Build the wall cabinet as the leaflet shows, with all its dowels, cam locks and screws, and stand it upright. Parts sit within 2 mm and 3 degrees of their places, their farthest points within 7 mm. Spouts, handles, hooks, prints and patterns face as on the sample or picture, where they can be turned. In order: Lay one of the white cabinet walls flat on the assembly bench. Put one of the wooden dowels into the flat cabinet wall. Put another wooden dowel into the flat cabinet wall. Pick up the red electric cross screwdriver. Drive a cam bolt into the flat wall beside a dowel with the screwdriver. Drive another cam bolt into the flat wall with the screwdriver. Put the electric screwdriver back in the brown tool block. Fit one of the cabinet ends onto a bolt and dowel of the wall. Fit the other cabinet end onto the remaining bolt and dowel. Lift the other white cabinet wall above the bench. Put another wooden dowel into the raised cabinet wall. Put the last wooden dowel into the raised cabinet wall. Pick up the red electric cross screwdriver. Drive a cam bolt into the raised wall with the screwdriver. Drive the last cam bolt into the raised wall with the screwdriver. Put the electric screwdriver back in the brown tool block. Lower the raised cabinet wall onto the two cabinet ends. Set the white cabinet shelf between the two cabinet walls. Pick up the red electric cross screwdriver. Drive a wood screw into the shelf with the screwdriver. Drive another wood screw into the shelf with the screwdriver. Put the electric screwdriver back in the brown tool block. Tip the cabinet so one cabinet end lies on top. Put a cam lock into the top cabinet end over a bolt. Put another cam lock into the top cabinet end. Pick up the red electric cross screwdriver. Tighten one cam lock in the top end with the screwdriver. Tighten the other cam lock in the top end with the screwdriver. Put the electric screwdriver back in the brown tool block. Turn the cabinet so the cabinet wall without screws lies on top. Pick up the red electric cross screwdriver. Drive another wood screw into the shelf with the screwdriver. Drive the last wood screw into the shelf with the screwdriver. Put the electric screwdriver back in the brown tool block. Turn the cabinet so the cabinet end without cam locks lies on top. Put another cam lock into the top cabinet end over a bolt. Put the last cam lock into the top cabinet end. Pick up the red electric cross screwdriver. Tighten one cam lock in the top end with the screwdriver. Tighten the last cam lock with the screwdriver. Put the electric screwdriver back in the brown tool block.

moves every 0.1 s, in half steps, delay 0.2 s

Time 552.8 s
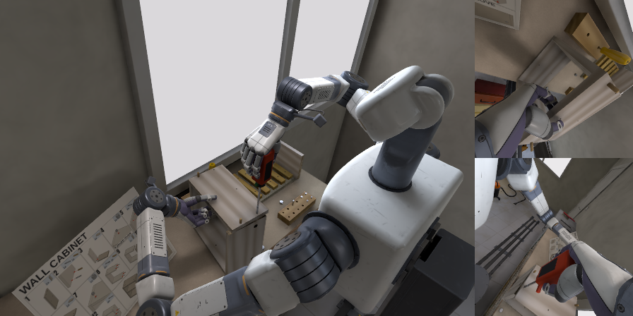C539 R523647415495600495428493431036t515517624i521568626m504569625r488562622l472563609e597623492 L489695429589499545500400498026t515474624i524433626m506433625r490460566l478461560e469681327

hold
hold
hold
R500498497
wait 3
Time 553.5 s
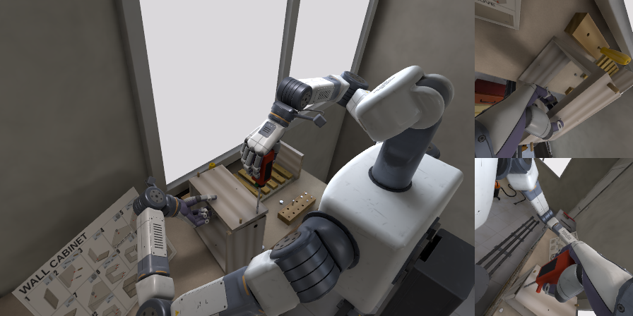C539 R523647415495600495428493431036t515517624i521568626m504569625r488562622l472563609e597624492 L489695429589499545500400498026t515474624i524433626m506433625r490460566l478461560e469681327

hold
R500500500
hold
R500500500500502500500
